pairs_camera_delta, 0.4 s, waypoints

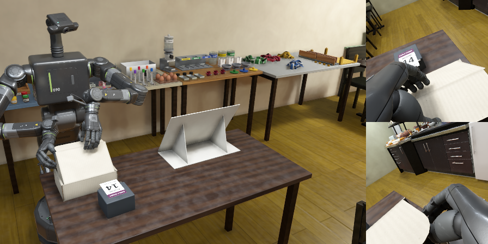R -560 181 1461, 67 69 -25, -56 25 -79, 0, tips 16 39 124, 21 54 125, 4 52 125, -12 48 121, -27 50 109. L -445 95 1499, -34 91 24, -51 -39 77, 62, tips 13 -8 124, 21 -85 125, 4 -85 125, -13 -85 122, -27 -88 109. Base. Camera 885, 3 -92 -40

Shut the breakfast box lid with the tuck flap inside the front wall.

R: position x=+0 y=+0 z=+0 rotation rx=+0.1 ry=-0.2 rz=+0.0 grip=+4 thumb thumb_x=+1 thumb_y=-3 thumb_z=+0 index index_x=+0 index_y=+1 index_z=+0 middle middle_x=+0 middle_y=+2 middle_z=+0 ring ring_x=+0 ring_y=+3 ring_z=+0 little little_x=+0 little_y=+3 little_z=+0 | L: position x=+0 y=+1 z=+0 rotation rx=-0.2 ry=+0.2 rz=-0.2 grip=-1 thumb thumb_x=+1 thumb_y=+0 thumb_z=+0 index index_x=+0 index_y=+0 index_z=+0 middle middle_x=+0 middle_y=+0 middle_z=+0 ring ring_x=+0 ring_y=+0 ring_z=+0
